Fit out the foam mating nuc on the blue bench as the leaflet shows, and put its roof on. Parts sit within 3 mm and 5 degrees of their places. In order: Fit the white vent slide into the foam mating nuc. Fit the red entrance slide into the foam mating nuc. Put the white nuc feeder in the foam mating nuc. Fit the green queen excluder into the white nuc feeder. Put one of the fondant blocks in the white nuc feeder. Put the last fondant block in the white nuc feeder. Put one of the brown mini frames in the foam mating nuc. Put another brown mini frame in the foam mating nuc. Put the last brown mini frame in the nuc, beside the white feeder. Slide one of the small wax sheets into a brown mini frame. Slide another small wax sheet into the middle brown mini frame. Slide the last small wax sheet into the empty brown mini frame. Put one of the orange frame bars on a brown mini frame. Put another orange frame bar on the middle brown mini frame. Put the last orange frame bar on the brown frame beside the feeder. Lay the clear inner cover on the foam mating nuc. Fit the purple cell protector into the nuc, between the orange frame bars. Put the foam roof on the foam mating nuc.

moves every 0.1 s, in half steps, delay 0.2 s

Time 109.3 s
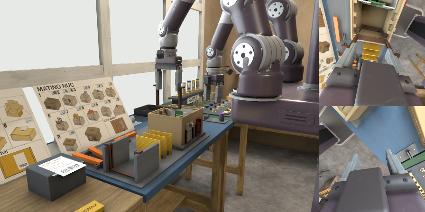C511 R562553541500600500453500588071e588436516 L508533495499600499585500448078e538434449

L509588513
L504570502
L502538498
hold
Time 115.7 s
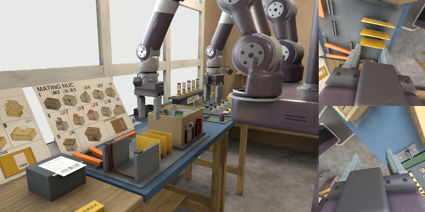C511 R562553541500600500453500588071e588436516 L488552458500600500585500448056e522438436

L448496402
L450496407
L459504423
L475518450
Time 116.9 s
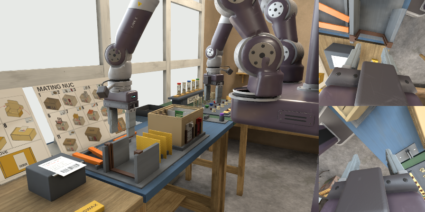C511 R562553541500600500453500588071e588436516 L471555425500600500585500448056e510443419

L502546500498500502506
L502540500
L502532500
L502518498
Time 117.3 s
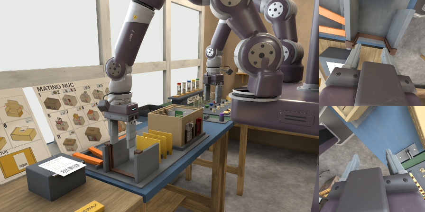C511 R561553541500600500453500588071e588436516 L471565426500600499585500447057e505448420

L502504498502500500524
L502496500
L502494500
L502494500
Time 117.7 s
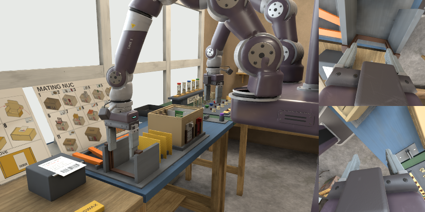C511 R562553541500600500453500588071e588436516 L471570426500600500585500447079e503451420

hold
hold
hold
hold
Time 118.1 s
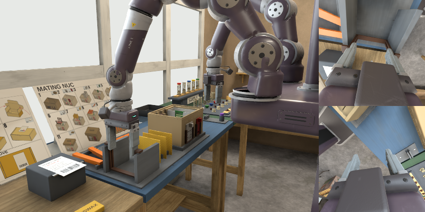C511 R562553541500600500453500588071e588436516 L471569426500600500585500447078e503451420

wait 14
L502476500
L502450500
L502436498
L502432498
L502432500
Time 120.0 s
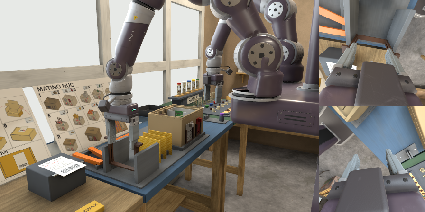C511 R561553541500600500453500588071e588436516 L471563426500600500585500447078e506447420

L502432502
L506434506
L511442517
L525458544
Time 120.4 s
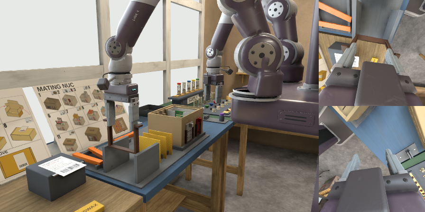C511 R562553541500600500453500588071e588436516 L471548426499600500585500448078e514438418

L539472571
L551478585
L556478594
L558480596
